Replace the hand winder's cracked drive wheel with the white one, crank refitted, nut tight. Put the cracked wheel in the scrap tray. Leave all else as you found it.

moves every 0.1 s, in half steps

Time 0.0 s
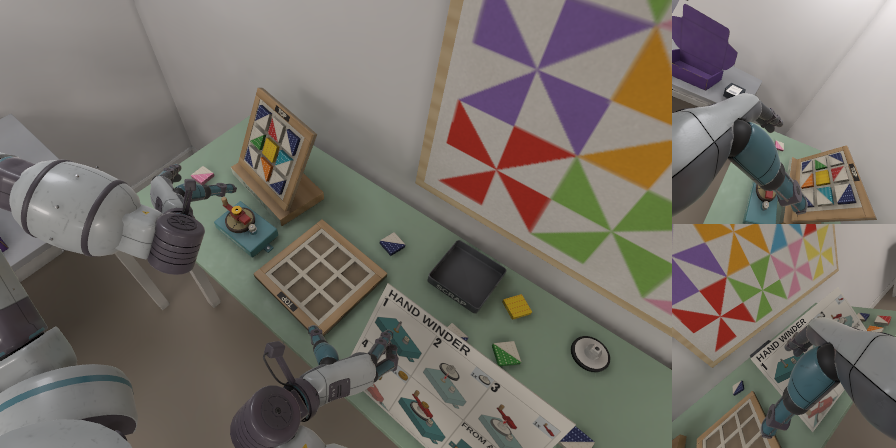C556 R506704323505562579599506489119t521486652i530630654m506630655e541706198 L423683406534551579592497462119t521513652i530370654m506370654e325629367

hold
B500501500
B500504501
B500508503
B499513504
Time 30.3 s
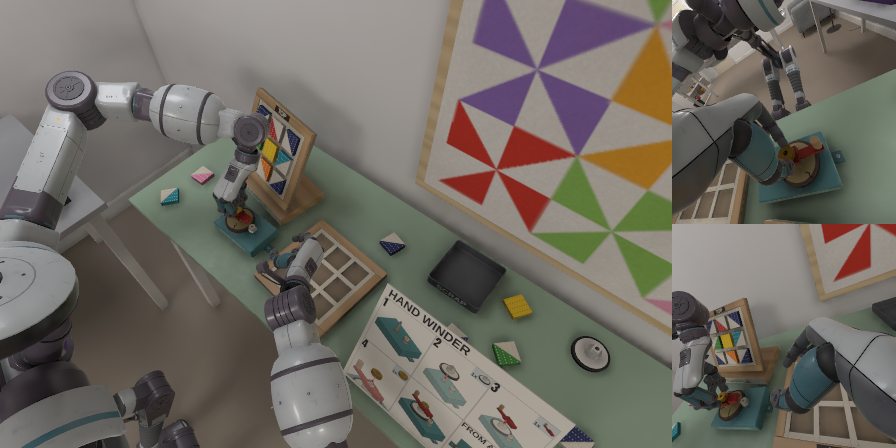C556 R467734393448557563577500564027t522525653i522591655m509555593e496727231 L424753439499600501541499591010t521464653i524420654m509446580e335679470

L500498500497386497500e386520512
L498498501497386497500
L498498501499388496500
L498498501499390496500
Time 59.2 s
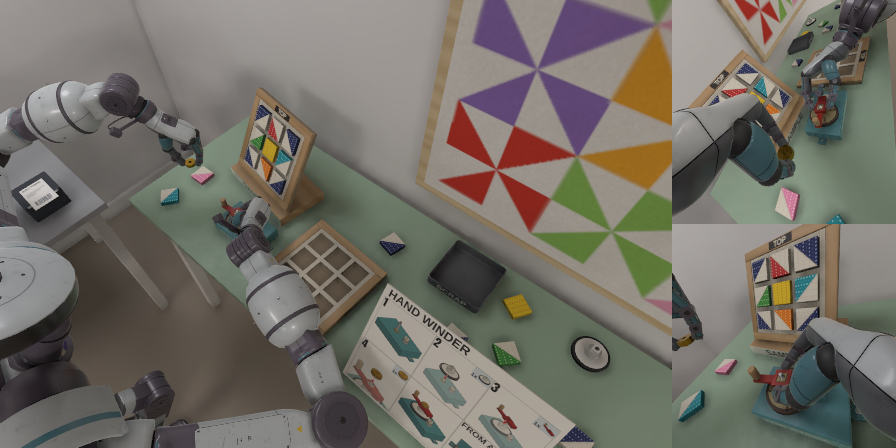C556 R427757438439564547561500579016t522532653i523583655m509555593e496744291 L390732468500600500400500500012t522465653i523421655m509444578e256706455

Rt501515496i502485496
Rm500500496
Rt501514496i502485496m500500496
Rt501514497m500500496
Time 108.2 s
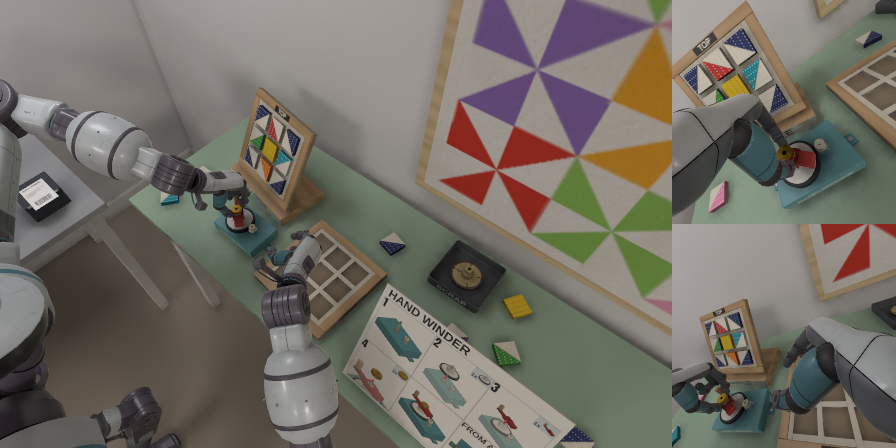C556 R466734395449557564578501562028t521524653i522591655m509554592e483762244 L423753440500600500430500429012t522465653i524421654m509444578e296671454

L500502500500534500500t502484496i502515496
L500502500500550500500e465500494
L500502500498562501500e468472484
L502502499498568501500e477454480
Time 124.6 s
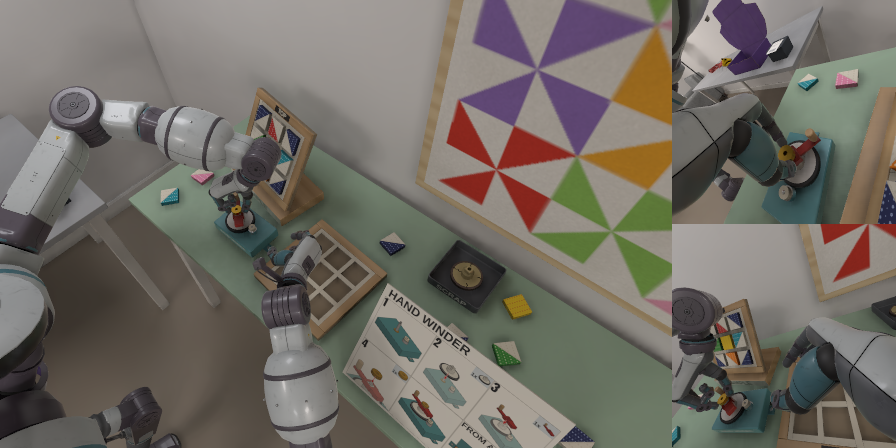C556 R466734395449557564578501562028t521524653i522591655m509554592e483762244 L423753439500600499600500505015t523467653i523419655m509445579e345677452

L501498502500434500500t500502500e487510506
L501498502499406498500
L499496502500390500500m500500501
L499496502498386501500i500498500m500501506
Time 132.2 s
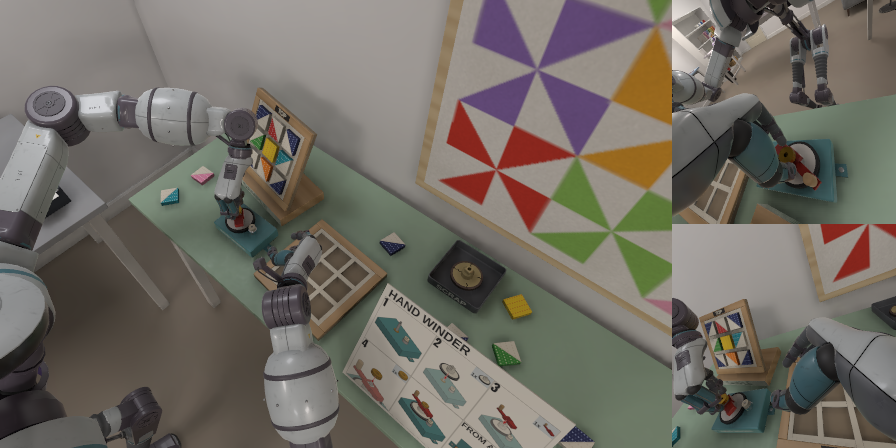C556 R467734395449557564578501562028t521524653i522591655m509554592e483762244 L423752440499600501512499599019t522470653i523415655m509446590e324680457

L498500501497386497500m500500503
L498498501498390494500m500500502
L498498501499396496500
L498498501499406496500
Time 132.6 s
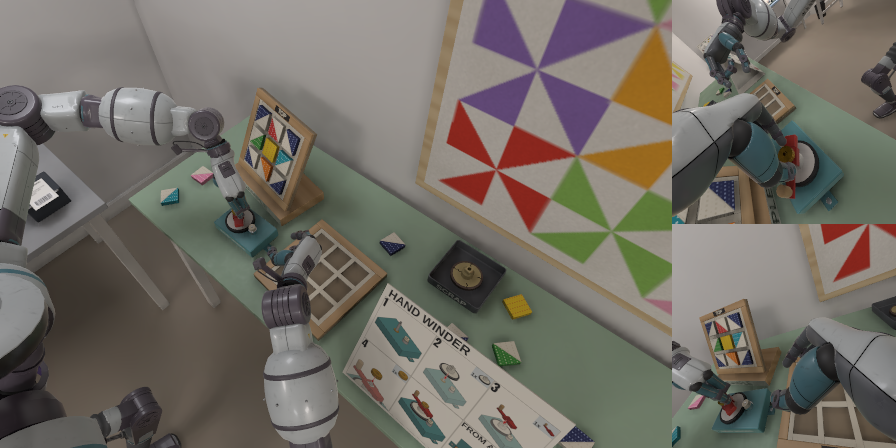C556 R466734395449557564578501562028t521524653i522591655m509554592e483762244 L423752440498600500437498578019t522470653i522414655m509446592e301679457

L500498500499414496500
L500498500501424496500
L499498498501434496500
L498500499501440496500e470472484
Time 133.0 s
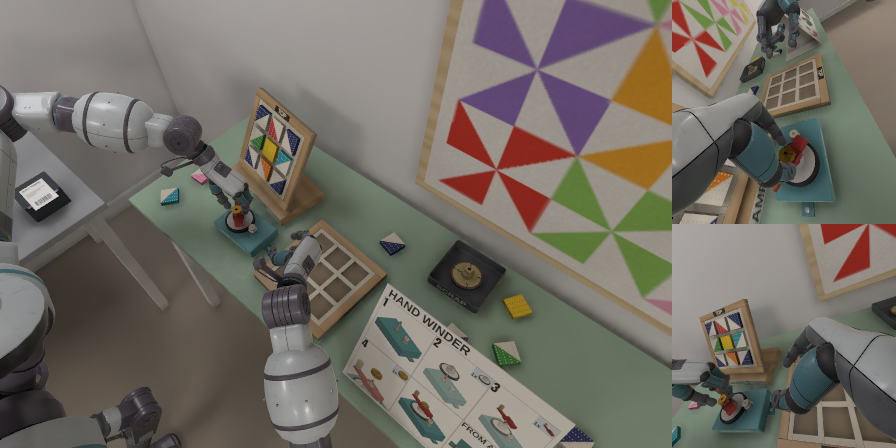C556 R466734395449557564578501562028t521524653i522591655m509554592e483762244 L423752440499600499405499532019t522470653i522414655m509446592e290673453

L498500499501442498500
L499500498501444498500e497438476
L501498498502444499500
L499498498502444499500e514456483
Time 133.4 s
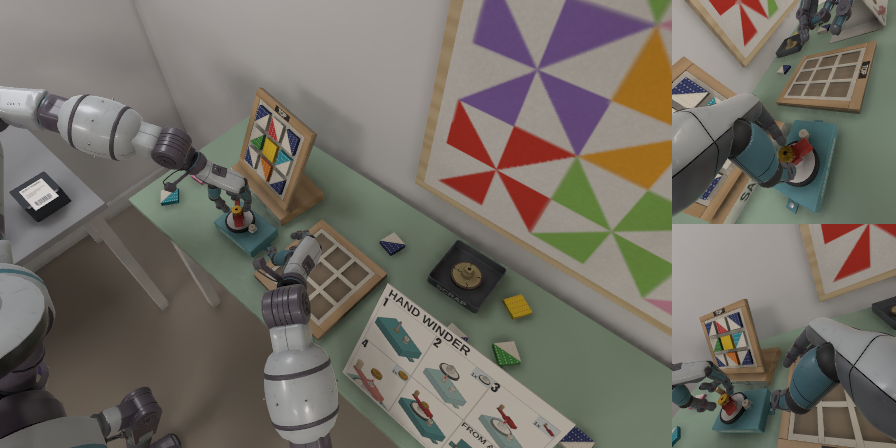C556 R466734395449557564578501562028t521524653i522591655m509554592e483762244 L423752440500600499400500490019t522470653i522414655m509446592e289662449

L499500498502446499500e506498500
L498502501502440499500e508528514
L499502502502430499500e521540521
L501500502504422499500e542534521
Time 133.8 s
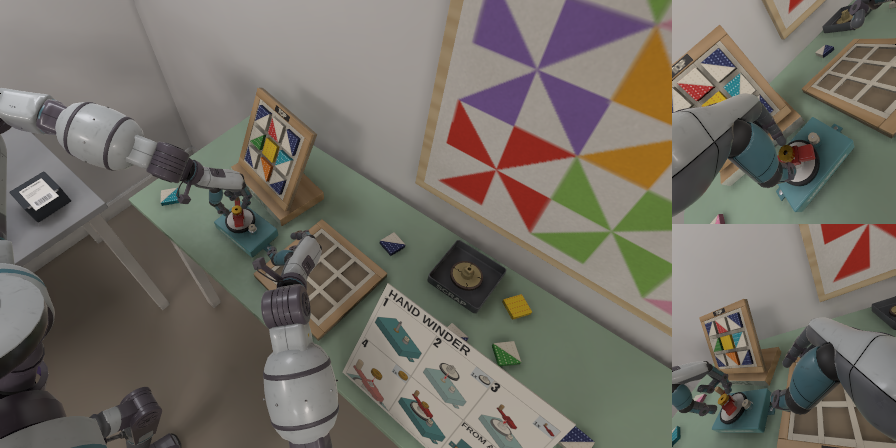C556 R466733395449557564578501562028t521524653i522591655m509554592e483762244 L423752440500600498415499448019t522470653i522414655m509446592e291665451

L501502498504416501500
L503502497502408501500e599464497
L503500497502412501500t500497500i500503500
L501502498502428501500t500495500i501504500
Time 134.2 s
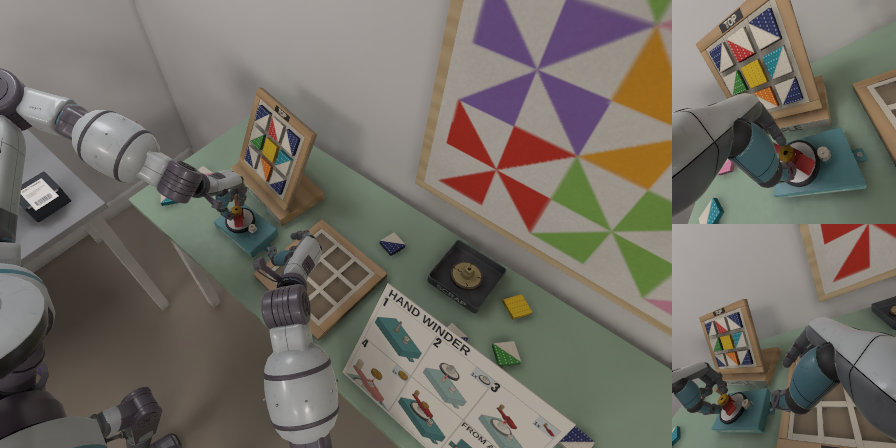C556 R467734395449557564578501562028t521524653i522591655m509554592e483762244 L423753440501600498462499407018t522469653i522415655m509446592e308662451

L501502498502452501500i501505500
L500500500502476501500t500499500i500502500
L500500500t500498499i500504499
Lt501491498i501509498m500500497
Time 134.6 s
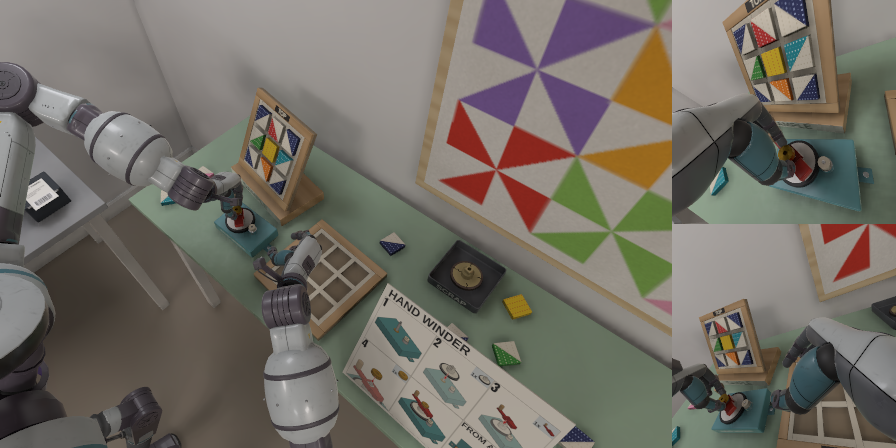C556 R466734395449557564578501562028t521524653i522591655m509554592e483762244 L423753440501600500484500401013t522466653i523418655m509446593e316659450

Lt501485496i502515496m500501496
L500500500501510502500t501485496i502515495
L500500500501530502500t501484496i502516495m500500496
L498500501500556500500m500500496
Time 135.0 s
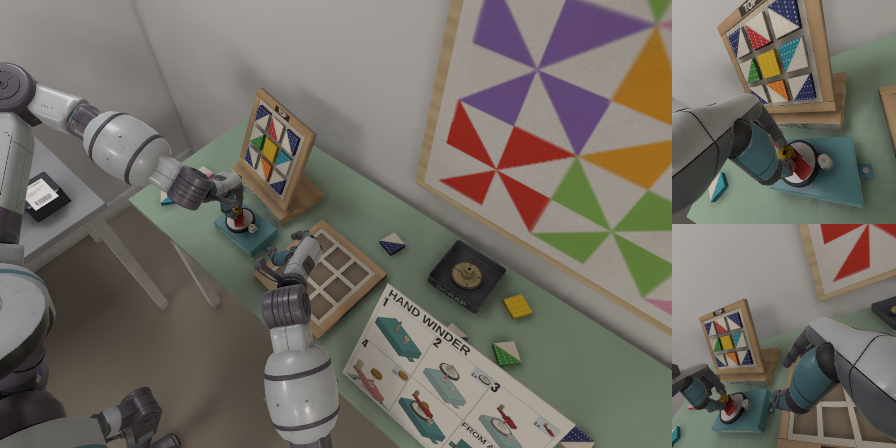C556 R467734395449557564578501562028t521524653i522591655m509554592e483762244 L423753440499600500474500403010t522463652i523420654m509447588e314659450

L498498501499580498500m500500496
L498498501499592498500m500500496e397536506
L498500501499588498500e417512494
L500498500499580498500m500500496
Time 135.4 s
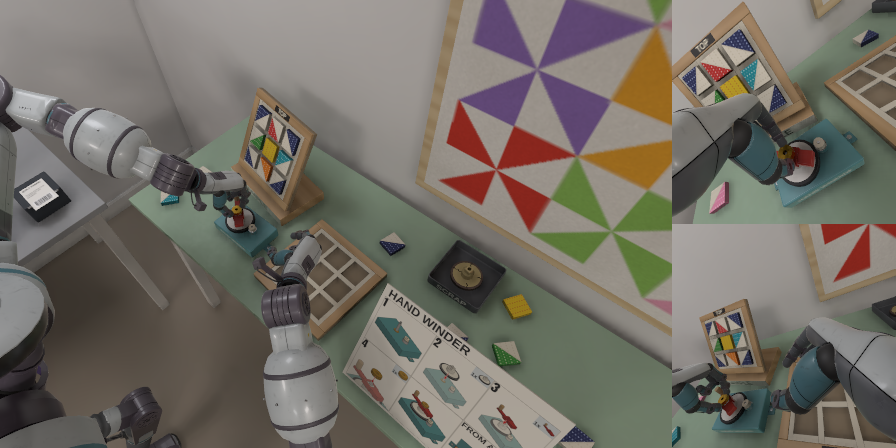C556 R466733395449557564578501562028t521524653i522591655m509554592e483762244 L423753440499600500424500435010t522463653i523419654m509446583e296664451

L500498500498574499500
L500500500498566499500
L500500500498560499500m500498498e477508499
L500498500498558499500
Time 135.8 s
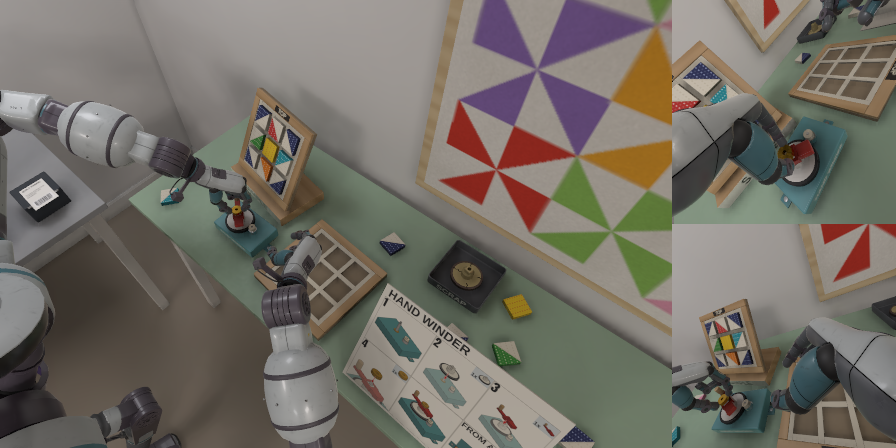C556 R466734395449557564578501562028t521524653i522591655m509554592e483762244 L423753440499600501402499479010t521463653i523419654m509446580e288667451

L500498500498558499500
L500498500498558499500
L500498500499558498500
L499498498500558500500
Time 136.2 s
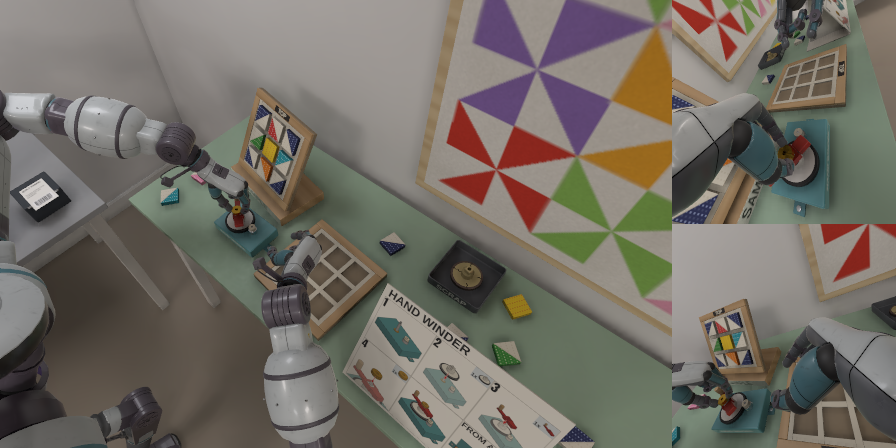C556 R466734395449557564578501562028t521524653i522591655m509554592e483762244 L423753440500600500402500521011t521463653i523419654m509444579e288673453

L499498498500562500500
L501500498498570501500
L501500498498576501500
L499500498501584502500
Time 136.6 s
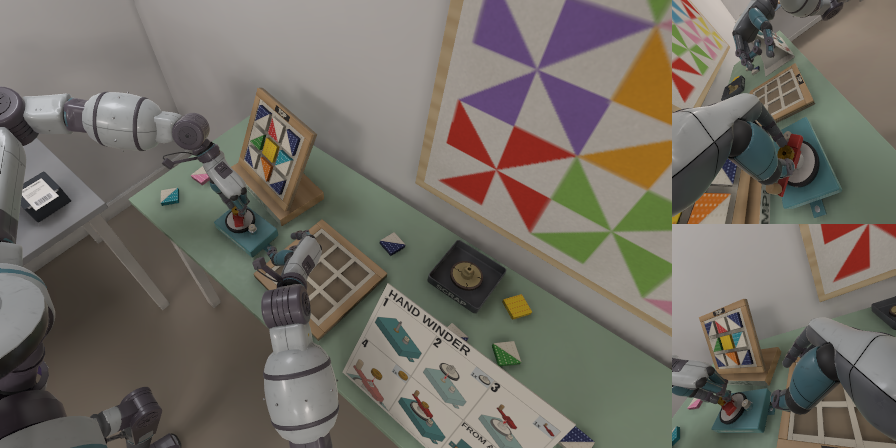C556 R466734395449557564578501562028t521524653i522591655m509554592e483762244 L423753440501600500424501565011t521463653i523419654m509444579e295680456

L499500498501596502500
L501500498501606502500
L501500498501610502500
L501500498501612504500t503484496
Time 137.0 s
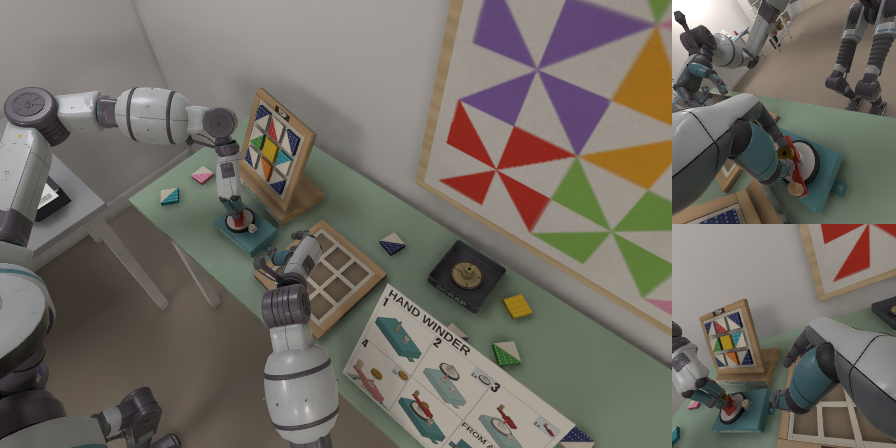C556 R467734395449557564578501562028t521524653i522591655m509554592e483762244 L423753440502600500488501599011t521463653i523420654m509444579e315681458

L501500498503614503500
L499500496503614503500
L499500496506614505500
L499500498506614505500e580494482
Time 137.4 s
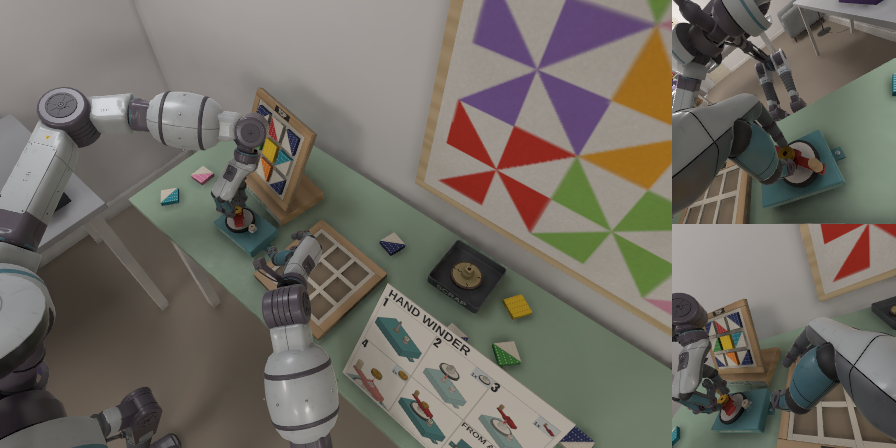C556 R467734395449557564578501562028t521524653i522591655m509554592e483762244 L423753439502600498565500576011t522464653i523421654m509444579e336680455

L498500499505614503500
L498500499505604503500t500490497i501509498
L498498499505582503500t499498500i500501500
L500500500505554503500t499500500i500499500
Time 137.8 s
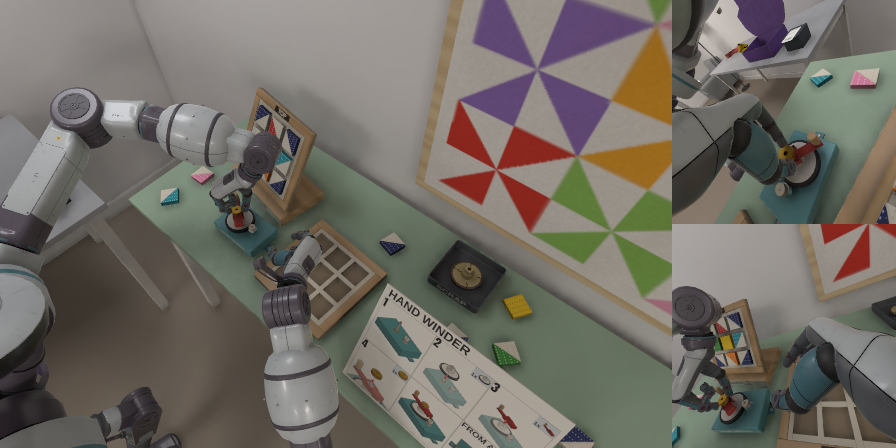C556 R467734395449557564578501562028t521524653i522591655m509554592e483762244 L423753439501600498599500513012t523465653i523420654m509444579e344678453

L500500500504526501500t499500500
L499500502504500501500t499500500i500499500
L499498502502474499500t499501500
L501498502502446499500t500503500i500497500
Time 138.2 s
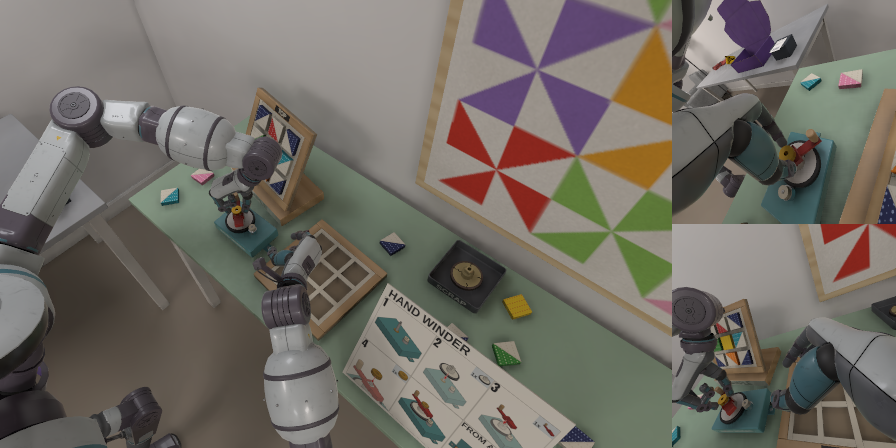C556 R467734395449557564578501562028t521524653i522591655m509554592e483762244 L423753439500600499600500509015t522467654i523418654m509444579e345677452

L501496502500416500500t500503499e478512509
L499496502500396500500m500500501
L499498504500388500500m500501507
L499498502498386499500t499501500m500502509
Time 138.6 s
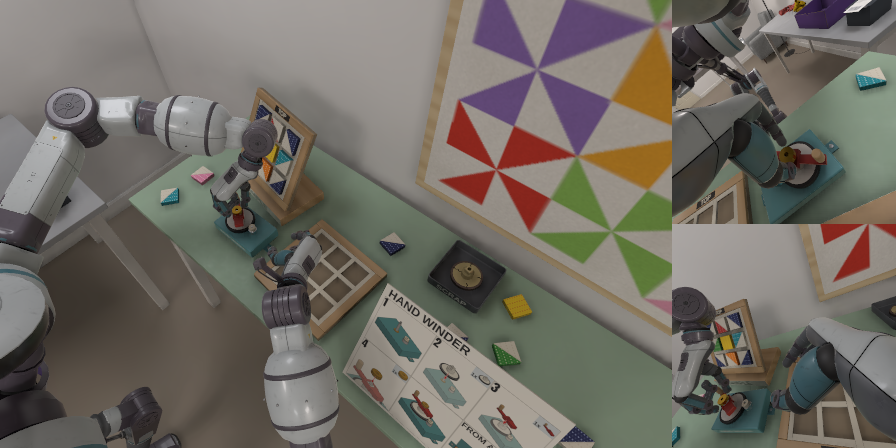C556 R467734395449557564578501562028t521524653i522591655m509554592e483762244 L423752439500600501571500571019t522470653i523416654m509445581e339679454

L499498502498384499500i499499500m500502509
L499498502498384499500m500500507
L499498502499386496500m500499504
L498500501499386496500t500499500
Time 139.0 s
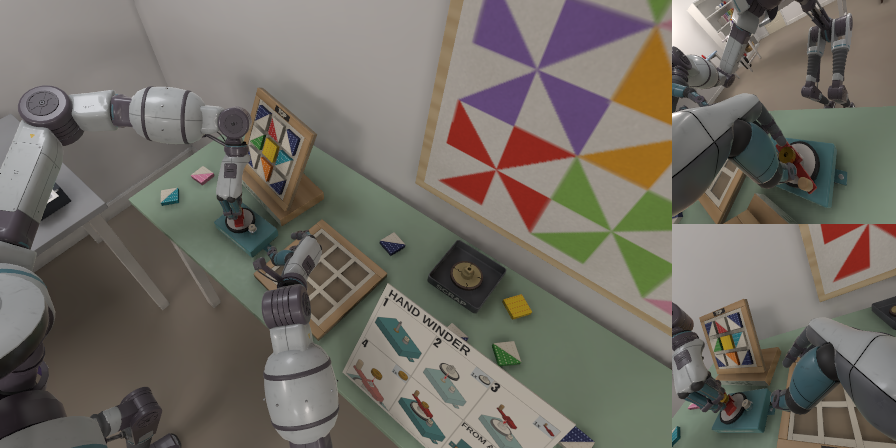C556 R467734395449557564578501562028t521524653i522591655m509554592e483762244 L423752440499600501495499600020t521470653i523415654m509446591e319680457

L498498501499388496500m500499502
L498498501499394496500e386506495
L498498501498404494500
L498500501498412494500
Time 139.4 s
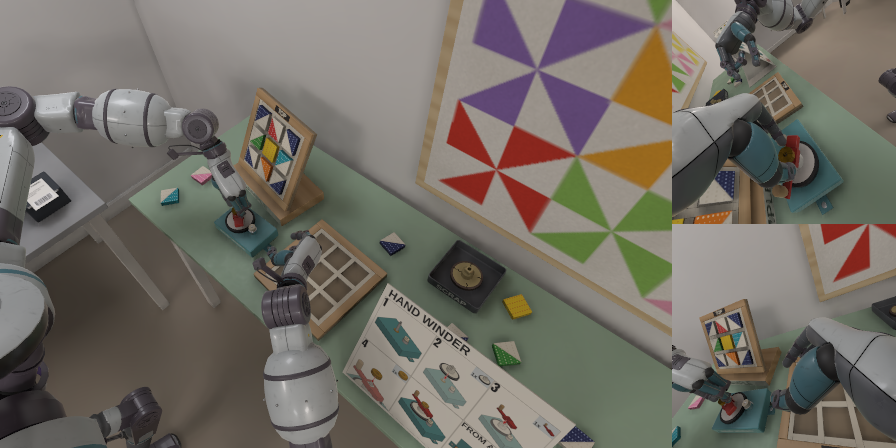C556 R466734395449557564578501562028t521524653i522591655m509554592e483762244 L423752440498600500427499569019t522470653i523415654m509445593e298680456

L500498500501422496500
L499498498501432498500
L499498498501438498500
L500500500501440498500
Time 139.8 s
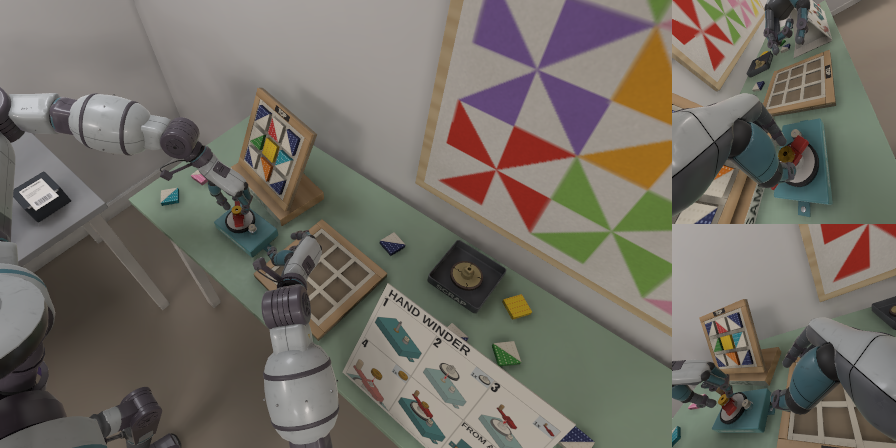C556 R466734395449557564578501562028t521524653i522591655m509554592e483762244 L423752440499600499403499523019t522470653i523415654m509445593e289673453

L500498500501440498500
L499498498501442498500
L499500498502444499500e503472491
L499500498502444499500e505504503
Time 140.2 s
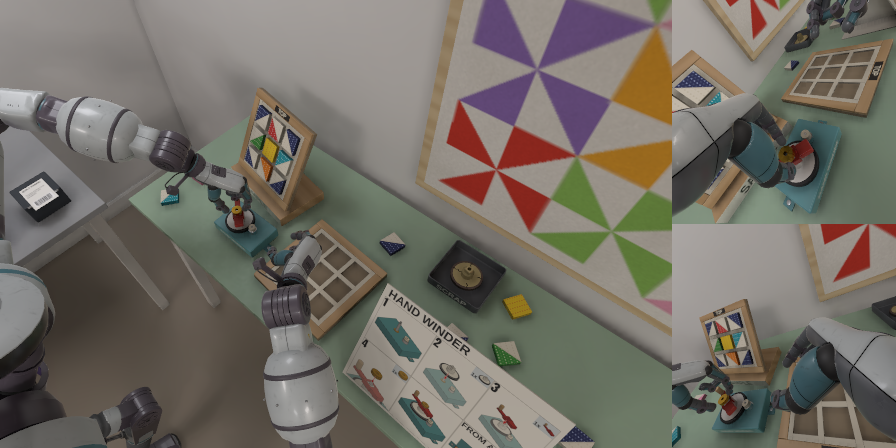C556 R466733395449557564578501562028t521524653i522591655m509554592e483762244 L423752440499600499402499481019t522470653i523415654m509445593e288665450

L500500500502438499500e510530514
L500500500504428499500e525538520
L500500500504420499500e548516515
L502502499502412499500
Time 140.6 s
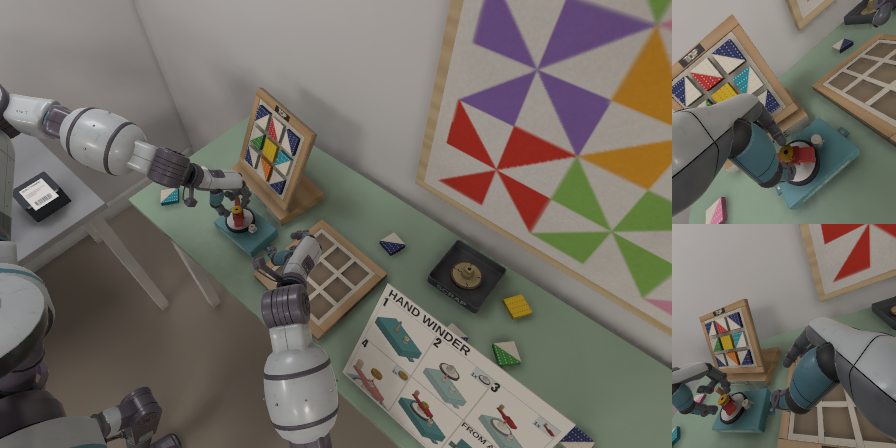C556 R466734395449557564578501562028t521524653i522591655m509554592e483762244 L422752440500600499424499436019t522470653i523415654m509445593e293670453

L503502497502406501500
L503500497502412501500t500497500i500502500e606454491
L503502497504430501500t500496500i501503500
L500504500502454501500t500496500
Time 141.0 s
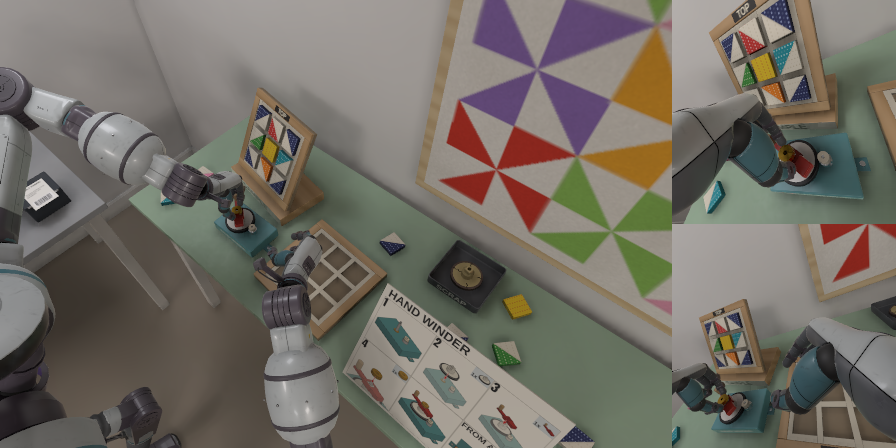C556 R467734394449557564578501562028t521524653i522591655m509554592e483762244 L423753439501600499474499403016t522467653i523416654m509445593e312663452

L500500500502478501500t500496500i500498500
Lt500499500i500501500
Lt500493498i500507498m500501497
Lt501487497i502514497m500501496
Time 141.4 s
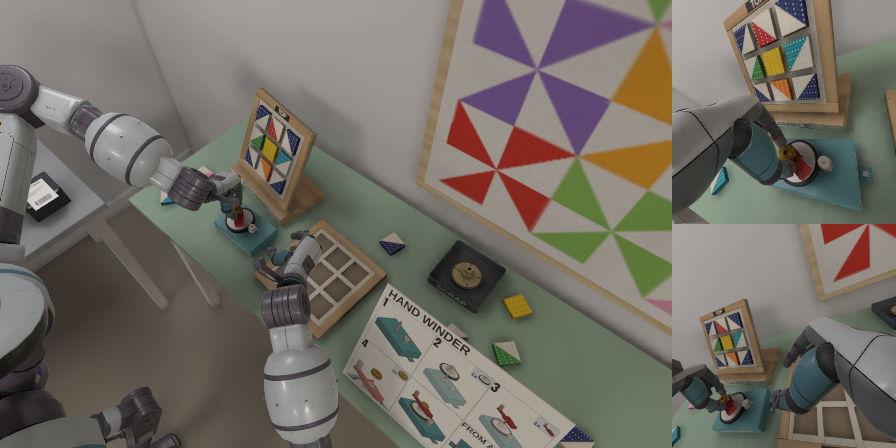C556 R466734395449557564578501562028t521524653i522591655m509554592e483762244 L423753439501600500484500401013t522464653i523417654m509445592e316661451

L501500502501512502500t501485496i502515496
L500500500501532502500i502515496m500500496
L500500500500558500500t501485496m500500496
L499500502499582498500i502515496m500500496
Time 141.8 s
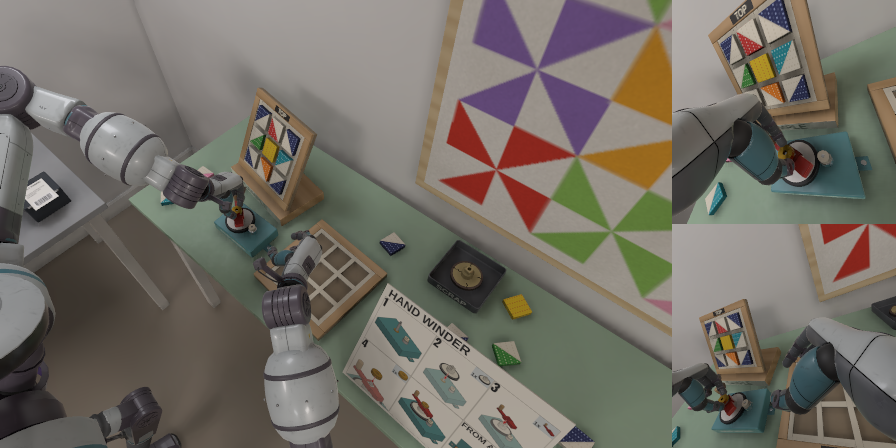C556 R467734395449557564578501562028t521524653i522591655m509554592e483762244 L423753439499600500462500407010t522463653i523419654m509446587e309663452

L499500502499594498500m500500496e396532502
L498500501499586498500e417500489
L500498500499576498500m500500496e443484484
L500500500498572499500
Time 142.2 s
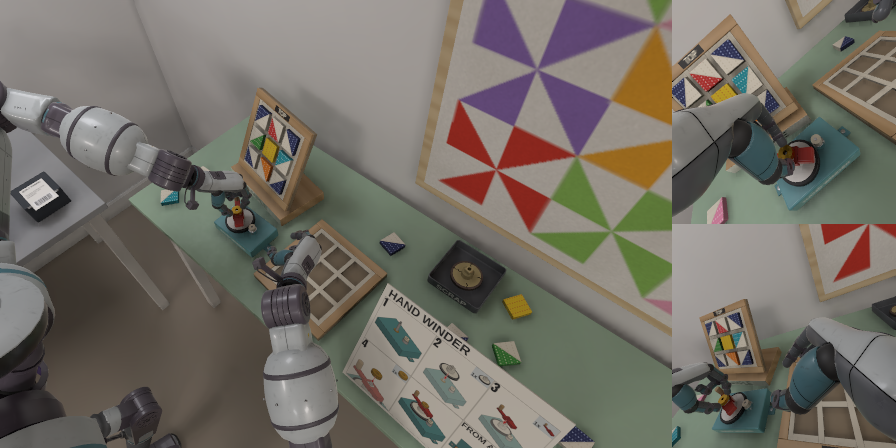C556 R466733395449557564578501562028t521524653i522591655m509554592e483762244 L423753440499600501415500447010t522463653i523419654m509446583e293664451

L500500500498566499500m500499497
L498500501498560499500e479508498
L500500500498556499500
L500498500498556499500m500499499
